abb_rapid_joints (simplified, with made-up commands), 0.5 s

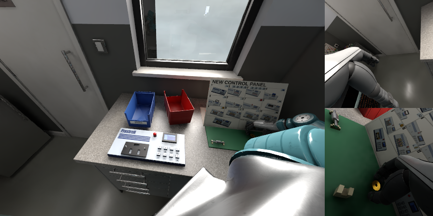R joints 118 136 -120 72 113 -56 -71, 88 -697 25, 0 0 -100, 100 -5 0, 33, tips 15 23 124, 24 70 125, 7 71 125. L joints 72 65 -31 124 74 -104 45, 419 320 352, 0 0 -100, -100 0 0, 96, tips 15 12 123, 21 -106 124, 4 -106 125. Torso joints 411. Base. Head -37 41. Camera 104 -50 566, 60 -45 -66, -60 -80 0
T_ROB_R: MoveAbsJ [117.7,136.0,-119.7,71.8,113.2,-56.0,-70.9], v10, fine, tool0;
T_ROB_R: g_MoveTo 33.0;
T_ROB_R: Set_thumb [14.9,22.7,124.4];
T_ROB_R: Set_index [24.2,70.4,125.0];
T_ROB_R: Set_middle [6.7,70.9,125.5];
T_ROB_L: MoveAbsJ [72.0,65.3,-31.5,123.8,73.8,-103.6,45.0], v10, fine, tool0;
T_ROB_L: g_MoveTo 96.0;
T_ROB_L: Set_thumb [15.2,12.0,123.1];
T_ROB_L: Set_index [21.2,-105.7,124.2];
T_ROB_L: Set_middle [4.1,-106.2,125.3];
Set_torso [411.2];
Set_base [0.0,0.0,0.0];
Set_head [-36.8,41.2];

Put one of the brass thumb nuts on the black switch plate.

T_ROB_R: MoveAbsJ [117.9,135.9,-119.7,71.6,113.3,-56.2,-71.3], v10, fine, tool0;
T_ROB_R: g_MoveTo 16.5;
T_ROB_R: Set_thumb [15.0,31.1,124.4];
T_ROB_R: Set_index [24.2,62.9,125.1];
T_ROB_R: Set_middle [6.7,59.9,125.5];
